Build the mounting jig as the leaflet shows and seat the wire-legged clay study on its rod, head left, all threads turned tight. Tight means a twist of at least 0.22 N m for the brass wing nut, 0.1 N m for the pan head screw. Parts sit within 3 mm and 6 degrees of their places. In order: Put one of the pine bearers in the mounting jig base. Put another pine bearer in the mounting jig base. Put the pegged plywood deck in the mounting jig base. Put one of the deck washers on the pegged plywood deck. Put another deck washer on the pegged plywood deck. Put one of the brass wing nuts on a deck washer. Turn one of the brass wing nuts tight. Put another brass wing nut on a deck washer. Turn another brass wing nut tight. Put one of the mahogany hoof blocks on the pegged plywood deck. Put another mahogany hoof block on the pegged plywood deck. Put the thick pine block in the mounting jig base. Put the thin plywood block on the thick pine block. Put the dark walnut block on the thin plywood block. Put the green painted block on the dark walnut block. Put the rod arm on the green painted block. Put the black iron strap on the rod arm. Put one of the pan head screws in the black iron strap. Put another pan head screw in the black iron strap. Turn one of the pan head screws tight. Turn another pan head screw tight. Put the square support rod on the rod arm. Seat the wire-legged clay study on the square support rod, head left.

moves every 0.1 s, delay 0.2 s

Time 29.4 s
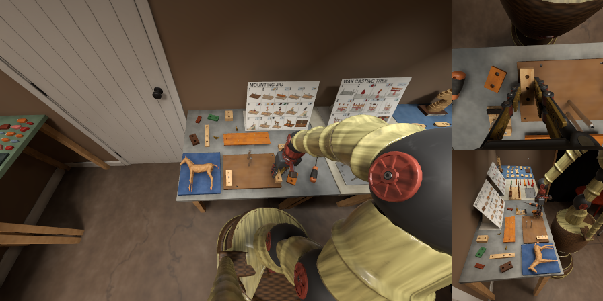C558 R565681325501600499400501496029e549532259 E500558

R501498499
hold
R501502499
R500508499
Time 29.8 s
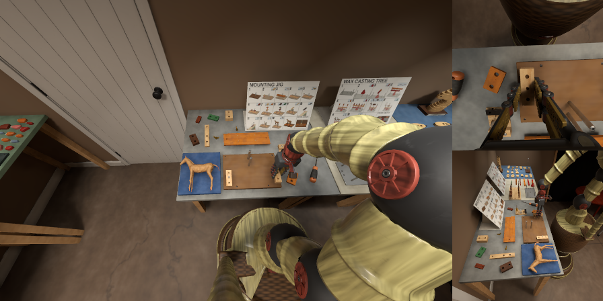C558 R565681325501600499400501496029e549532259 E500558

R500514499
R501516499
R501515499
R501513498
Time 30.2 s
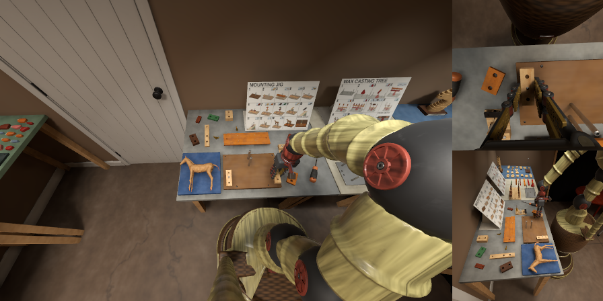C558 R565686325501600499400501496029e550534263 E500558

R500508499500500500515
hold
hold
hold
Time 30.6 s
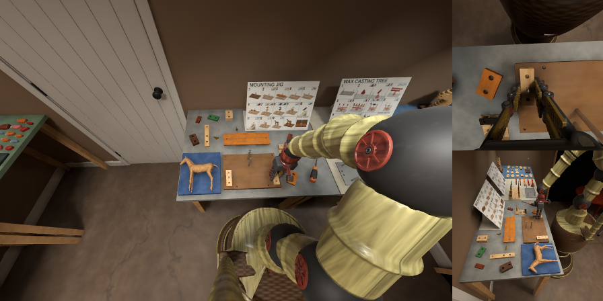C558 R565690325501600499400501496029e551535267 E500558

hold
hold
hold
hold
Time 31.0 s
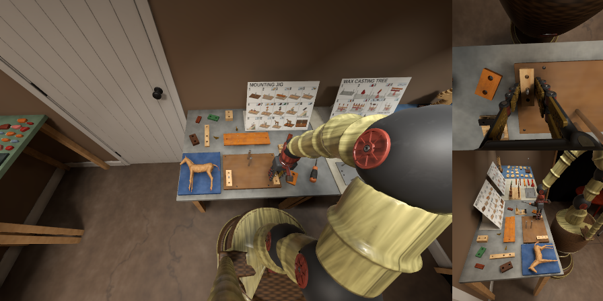C558 R565691324501600499400501496044e551535267 E500558

hold
hold
R501491499
R500481500501499500500
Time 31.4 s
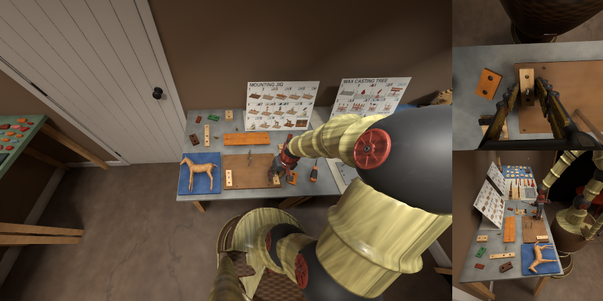C558 R565690324501600499400501496044e551535267 E500558

R497470507501494500500
R492465516500488500500
R487466529499480500500
R484471539499473500500
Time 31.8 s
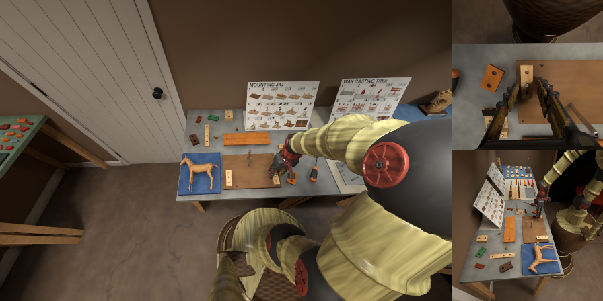C558 R563678329501600500401501485044e549532261 E500558

R481477545500469501500
R480481547500468501540
R480484547500467501540
R480486546501466501540
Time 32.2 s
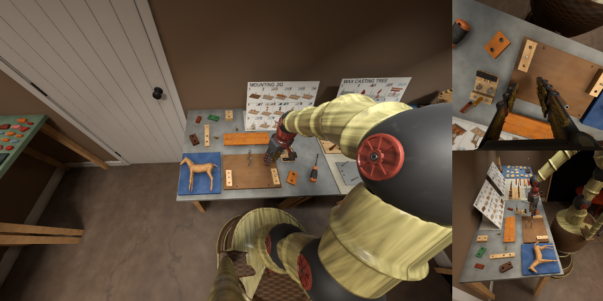C558 R555670348501600499417500444044e548532267 E500558

R480487547501467501540
R480488547501467501540
R479493548501466501540
R479500547501467501540
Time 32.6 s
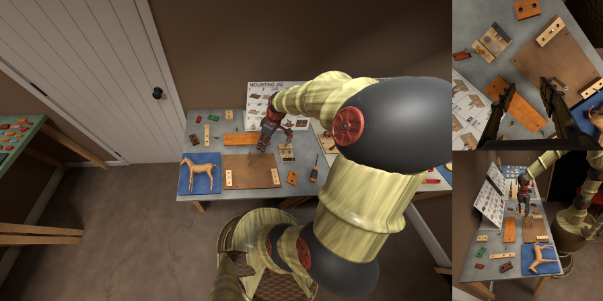C558 R546665367501600499453499412071e547535280 E500558

R481512544501469500500
R483522540502472500500
R488532529502479501500
R493536517501487501500
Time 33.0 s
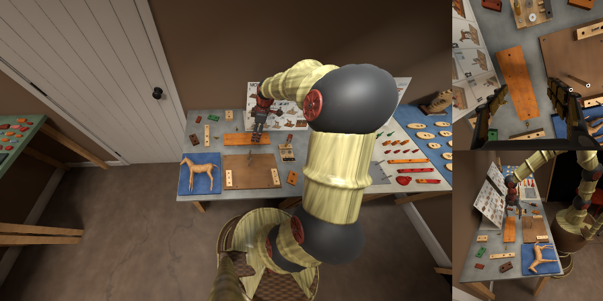C559 R539670383501600499491499400101e544542297 E500558

R498531507501494501500
R500521502
R501510499
R501503498501500500500
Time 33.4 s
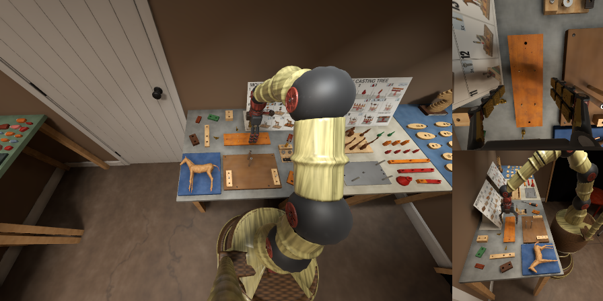C559 R537683388500600499503499400106e543548306 E500558

R501500499
hold
hold
hold
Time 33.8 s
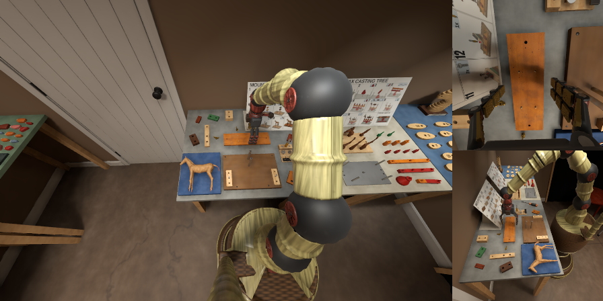C559 R537684388500600500504500400106e543549306 E500558

R501503499
R501509499
R501515499
R501518499
R501516499
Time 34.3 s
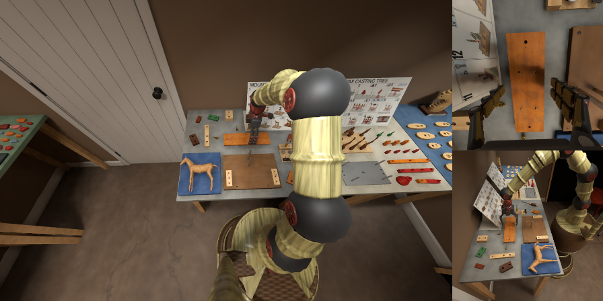C559 R537688389500600500503500400106e542550308 E500558

R501512499
R501505499
hold
hold
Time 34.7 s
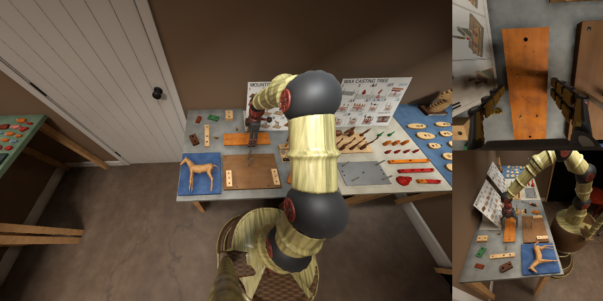C559 R537694388500600500503500400106e542553311 E500558

R501498499500500500474
hold
hold
hold
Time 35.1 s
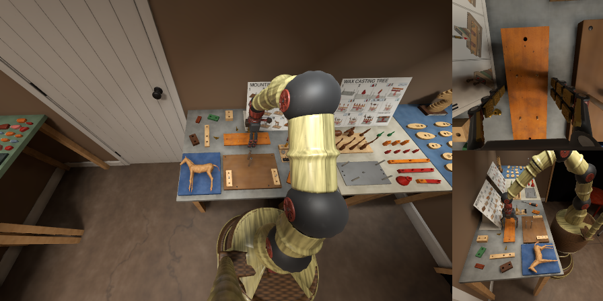C559 R537694389500600500503500400106e542553311 E500558

hold
hold
hold
hold
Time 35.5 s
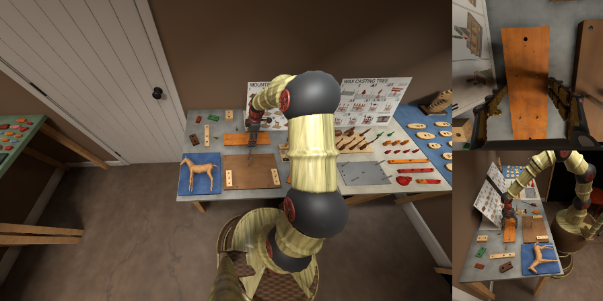C559 R537694388500600500503500400090e542553311 E500558

hold
hold
hold
hold
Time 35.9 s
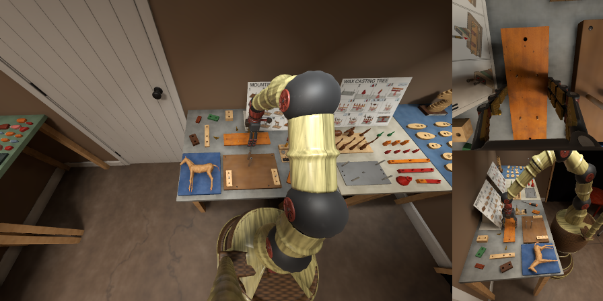C559 R537694389500600500503500400089e542553311 E500558

R501490499
R501480498
R501465495
R501455489
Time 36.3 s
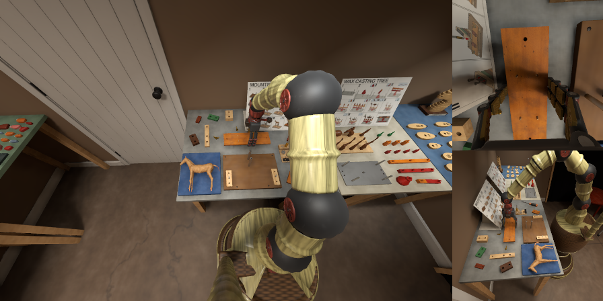C559 R537689388500600500503500400089e542551309 E500558

R502450479
R502453470
R502460461
R502467454
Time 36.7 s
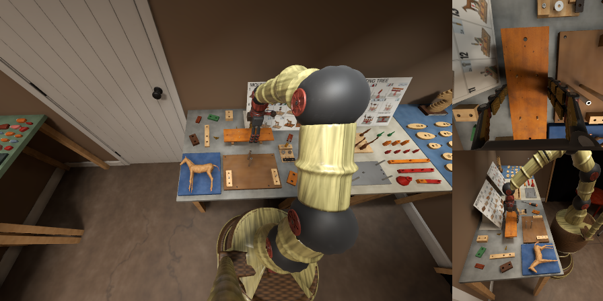C559 R537670379500600501503501400089e543541295 E500558

R503476448
R503481446
R503487445
R503489445
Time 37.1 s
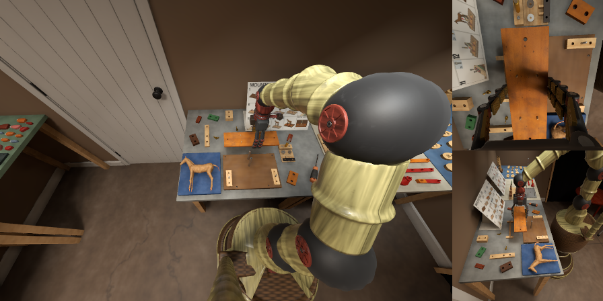C558 R538661359500600501503501400089e544533274 E500558

R503494443
R503500444498500501500
R503513447
R503525453
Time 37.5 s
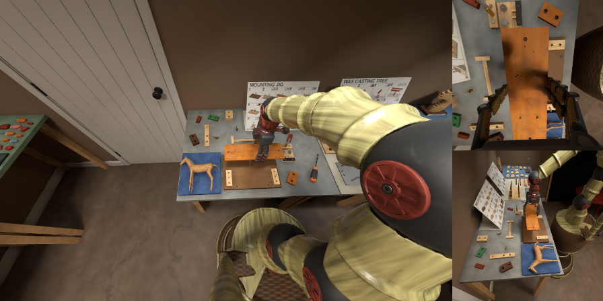C558 R539660339500600501503501400089e546529253 E500558

R503536466
R502539479
R501533489
R501522495
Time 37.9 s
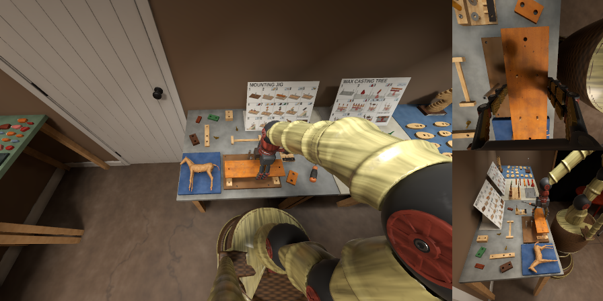C558 R539675324500600499503499400089e546531251 E500558

R501510498
hold
R501499498
hold
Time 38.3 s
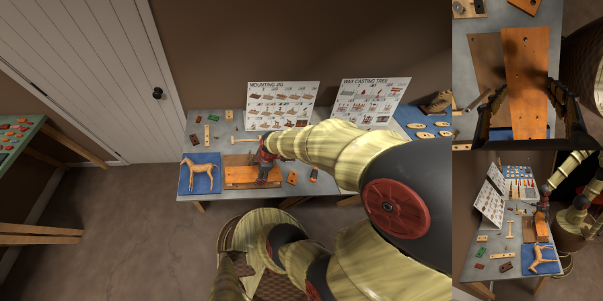C558 R539680323500600499503499400089e545532255 E500558

hold
hold
R501499499
R501500499500498499500
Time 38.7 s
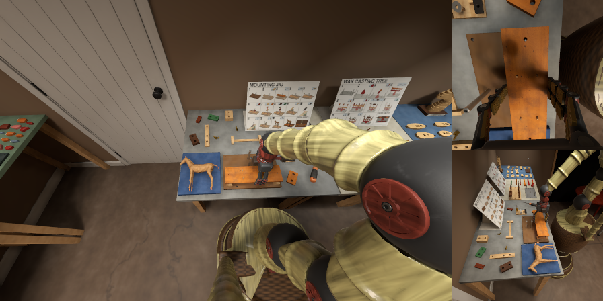C558 R539680323500600499503499400089e545532255 E500558

R501501499
R501501499500501500500
R501502499
R501503499
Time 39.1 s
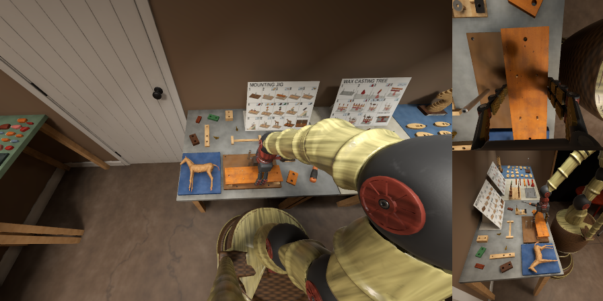C558 R539681323500600499504499400089e545532256 E500558

R501504499
R501504499
R501503499
hold
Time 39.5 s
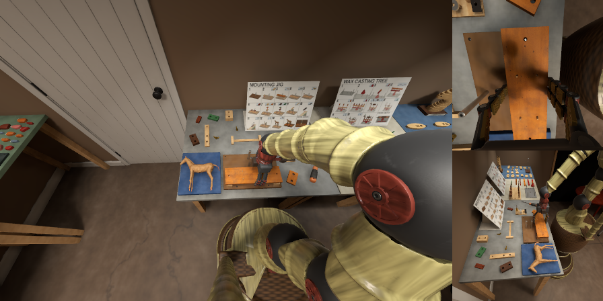C558 R539684323500600499504499400089e545533258 E500558

hold
hold
R501502499
R501507499
R501510499
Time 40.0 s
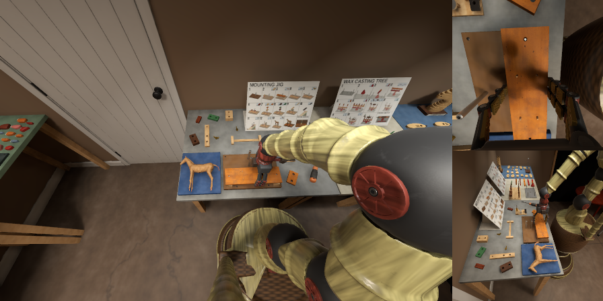C558 R539684323500600499504499400089e545533259 E500558

R501509499500500500515
hold
hold
hold
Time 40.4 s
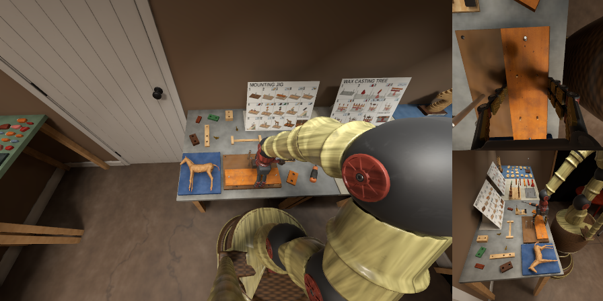C558 R539688323500600499504499400090e545534263 E500558

hold
hold
hold
hold
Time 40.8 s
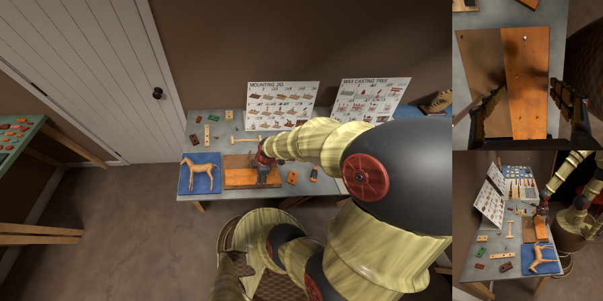C558 R539688323500600499504499400104e545534263 E500558

R501491499
R502482500500501500500
R510475508501507500500
R520474516500515500500
R531481527500523500500
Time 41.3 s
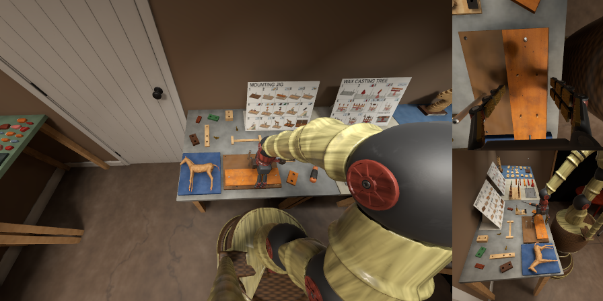C558 R540684324501600499502499400104e545533258 E500558

R537491532500528500460
R541498535500531500460
R542500536500532499460
R542501536500531499500
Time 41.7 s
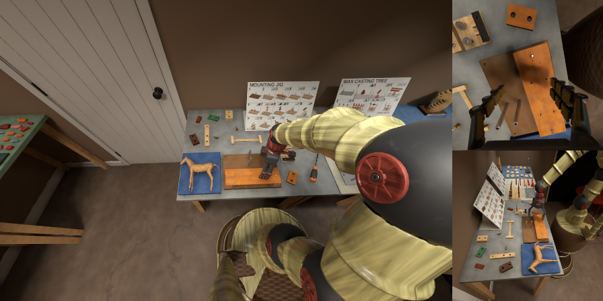C558 R552678335499600499469499405104e548533265 E500558

R541502535501531499460
R541503535501531499460
R541504535501531499460
R538507533501529499460
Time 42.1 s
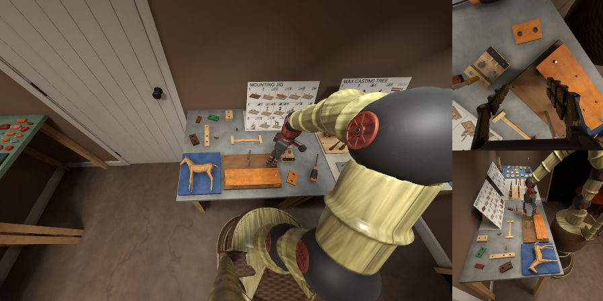C558 R569679350499600499430498428081e554537279 E500558

R533511529501526499466
R523514519501518499500
R513513510501510499500
R504508503
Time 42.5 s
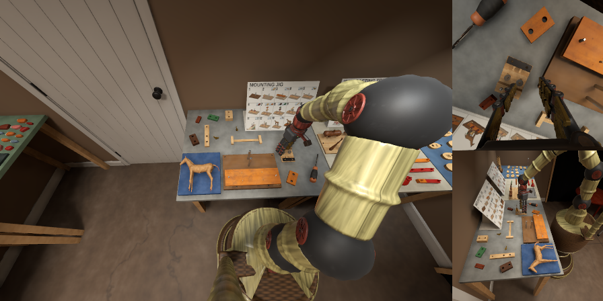C559 R583682363499600499408499461045e561542290 E500558

R501503500
R500500499
hold
hold
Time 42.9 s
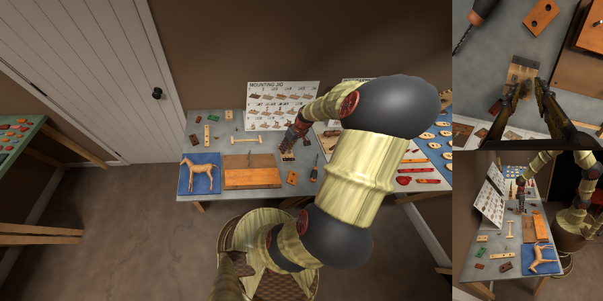C559 R586686365499600500406499466034e562543292 E500558

hold
hold
hold
R499498499
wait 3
R499505499500501500500
R498511499
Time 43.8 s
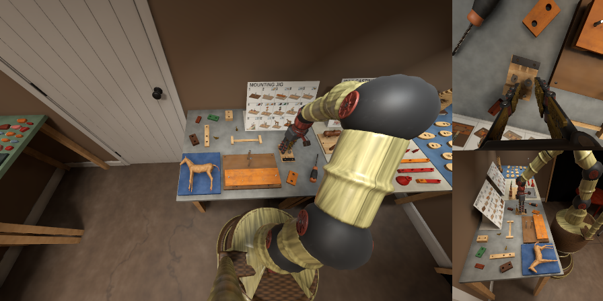C559 R585686365500600500406500465034e562543292 E500558

R499515499
R500512500
R500507499
hold
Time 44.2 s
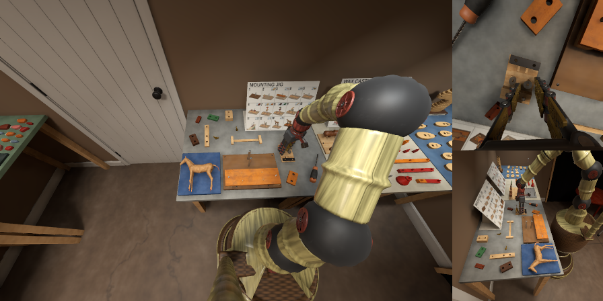C559 R585692365500600500406500466034e563546295 E500558

R499499498
R499499499500500500478
hold
hold
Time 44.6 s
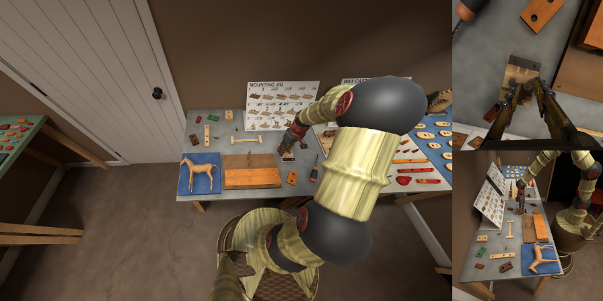C559 R585692365500600500406500466034e563546296 E500558

R500498499
hold
hold
hold
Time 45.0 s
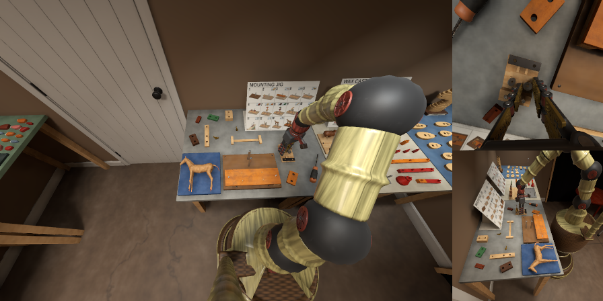C559 R585692365500600500406500466020e563546296 E500558

hold
hold
hold
hold
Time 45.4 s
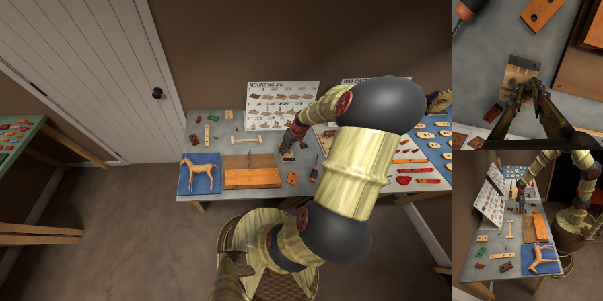C559 R585692365500600500406499466019e563546296 E500558

hold
R499490498
R498482495
R492476484500503500504
R485476470499506500500
R479478460500508499500
